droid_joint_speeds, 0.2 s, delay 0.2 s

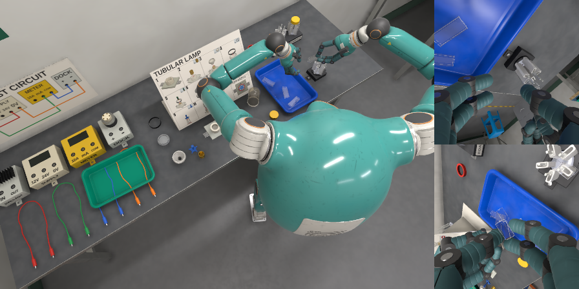R joints 63 59 -42 109 -92 68 -5, 488 -101 191, 21 55 -80, -41 -70 -59, 1, tips 0 -11 145, 12 10 147, -12 4 145. L joints 63 39 -42 108 -110 75 42, 472 -7 161, 21 -55 -81, 84 -32 44, 31, tips 0 25 146, 12 -24 147, -12 -23 147. Torso joints 479. Base. Camera -281 307 1074, 39 4 -92, -1 -100 -5

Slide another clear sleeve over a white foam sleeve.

[0.43, -0.24, -0.28, -0.33, -0.07, 0.56, 0.75, 1.00, 0.000, 0.000, 0.000, 0.000, 0.000, 0.000, 0.000, 0.000, 0.000, 0.29, -0.10, -0.38, -0.21, 0.05, 0.29, -0.86, 0.75, 0.000, 0.000, 0.000, 0.000, 0.000, 0.000, 0.000, 0.000, 0.000, 0.000, 0.000, 0.000, 0.00]
